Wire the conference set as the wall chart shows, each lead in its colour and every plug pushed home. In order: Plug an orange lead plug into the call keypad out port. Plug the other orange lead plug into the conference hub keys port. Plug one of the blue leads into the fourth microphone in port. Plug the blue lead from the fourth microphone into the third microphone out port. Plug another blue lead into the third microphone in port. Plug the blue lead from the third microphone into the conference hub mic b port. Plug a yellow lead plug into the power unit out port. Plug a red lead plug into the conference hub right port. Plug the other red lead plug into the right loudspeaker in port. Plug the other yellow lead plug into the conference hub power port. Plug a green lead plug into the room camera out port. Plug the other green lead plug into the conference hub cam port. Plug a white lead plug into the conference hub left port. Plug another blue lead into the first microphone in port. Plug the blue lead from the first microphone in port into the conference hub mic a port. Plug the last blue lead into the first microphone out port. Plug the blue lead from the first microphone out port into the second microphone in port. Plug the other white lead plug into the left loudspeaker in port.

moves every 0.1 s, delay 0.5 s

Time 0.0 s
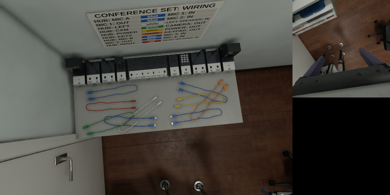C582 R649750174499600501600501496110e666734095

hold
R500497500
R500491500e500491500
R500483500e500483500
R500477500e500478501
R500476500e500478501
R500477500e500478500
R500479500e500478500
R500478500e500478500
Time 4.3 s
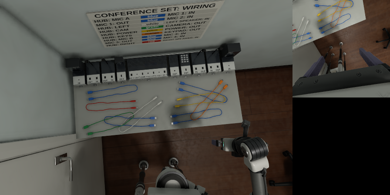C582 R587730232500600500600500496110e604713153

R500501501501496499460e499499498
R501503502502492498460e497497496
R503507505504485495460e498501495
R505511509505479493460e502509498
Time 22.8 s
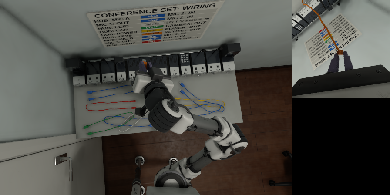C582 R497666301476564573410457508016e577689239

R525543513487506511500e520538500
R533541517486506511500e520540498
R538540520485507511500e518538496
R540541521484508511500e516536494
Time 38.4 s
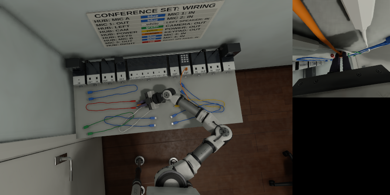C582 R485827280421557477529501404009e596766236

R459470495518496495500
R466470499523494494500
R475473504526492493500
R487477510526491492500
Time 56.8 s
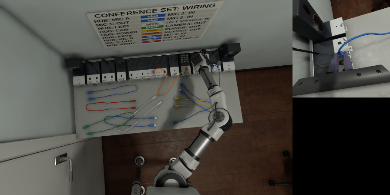C582 R603817342558581509511504401015e583730255

R498511500
R498513500
R499515500
R499514499
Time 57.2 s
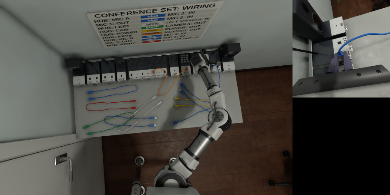C582 R603818342558581509511504401015e582732255

R499516499
R498518500
R498521500
R500503500499500502500
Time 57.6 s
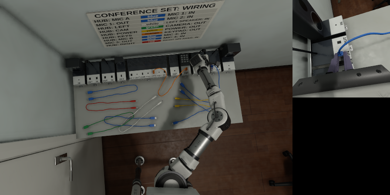C582 R603819342559580509511504401015e582733256

hold
R500500500
hold
hold
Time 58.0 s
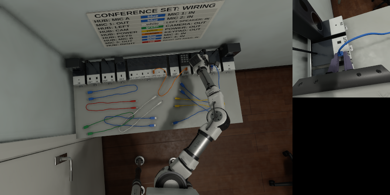C582 R603820342560580510510504401015e582733256

hold
R499500499500500501513
hold
hold
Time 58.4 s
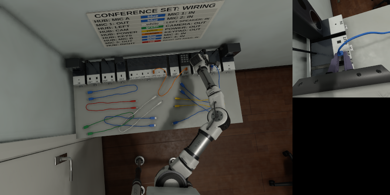C582 R603820342558581509510503401015e582734256

hold
hold
hold
R499499500
R497496500
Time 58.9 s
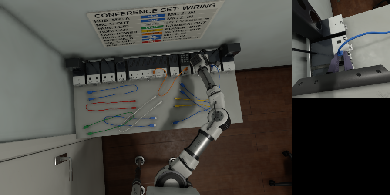C582 R603820342558581509510504401015e583734255

R493490498
R490482496
R487473492e503478494
R485466488500500501500e505471490
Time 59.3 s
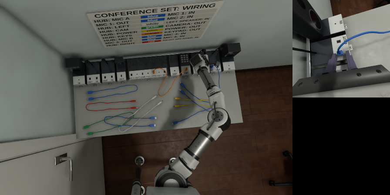C582 R602820342557581509510503401028e583733255

R485465483499500504500e508469485
R486471479496499510500
R486481473494498516500
R485492466492498523500
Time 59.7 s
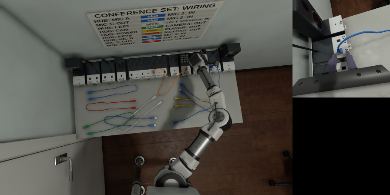C582 R599814341557581509510504401028e584727254

R482500458491498527503
R479506450491498528500e530507461
R476508444491497528500e529510458
R474510441492497528500e529517454
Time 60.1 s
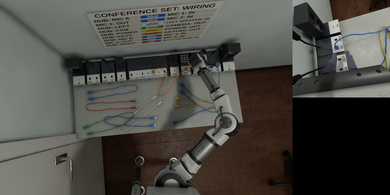C582 R593802334552585508511502401028e587718248

R473512440493497527500e527522452
R473514439493498527500e523526453
R473514440494498527500e519531453
R473516441494498527500e516538450
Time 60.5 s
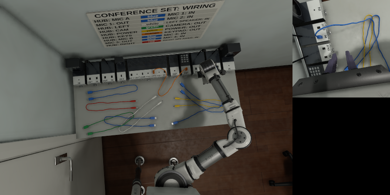C582 R584801314513599497515495401030e602719228

R473517444494497528500e512543453
R475518448495497529500e506545455
R477518455496498529500
R480517465496499527500
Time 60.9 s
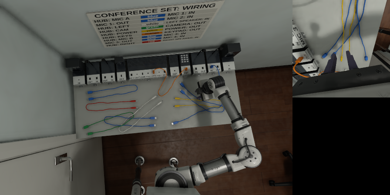C582 R574805291479597488521493403031e610726213

R485515476497499521500
R491511487498499513500
R496507494499500506500
hold
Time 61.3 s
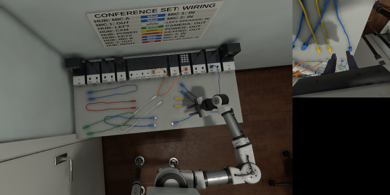C582 R561813265439577480528497404031e614748188

R499501499
hold
R500500500
hold
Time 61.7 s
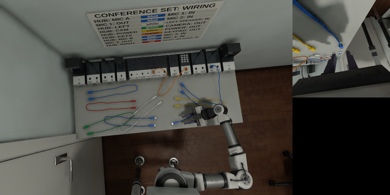C582 R555818256422558477529501404031e613759183

hold
R493501498
R486503496500499500500
R479506494e500500501
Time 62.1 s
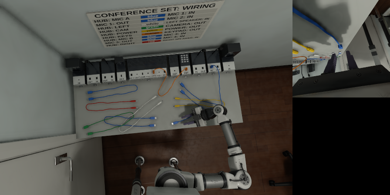C582 R555819255421557477529501404031e612760182

R476509493500499499500e499502503
R481514495500499499500
R487517497
R494515498
R498510499
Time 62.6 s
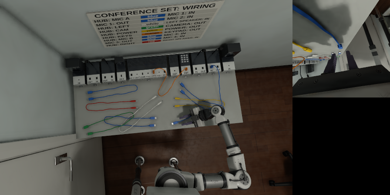C582 R549820254421557476530501405031e612761182

R500505500
hold
hold
R500500500500500500469
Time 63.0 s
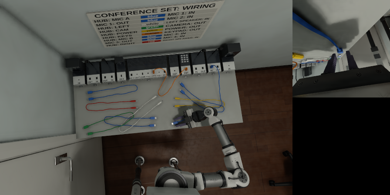C582 R543826252422557475531501405031e611764183

hold
hold
hold
hold
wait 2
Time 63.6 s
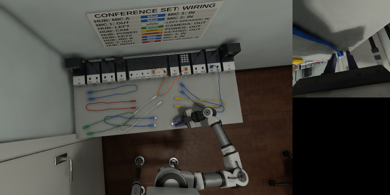C582 R543828252422557475531501405031e611765183

hold
R500496501500500499500
R501490503500500498500
R503482509501500492500
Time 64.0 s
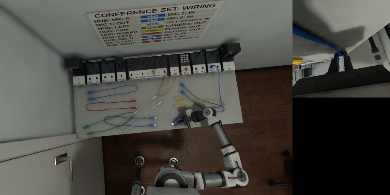C582 R543828252422557475531501405015e611765183

R507475516502501486500
R512471526503501480500
R517470535503501476500e505447532
R521471541504502474500e499445539
R524473546505503475500e493449541
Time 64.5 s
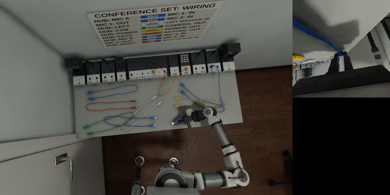C582 R544825253424559475531500405015e611763183

R526476549505502476500
R527478551505502477500
R527481552505502477500
R529484553506503477500e479470540
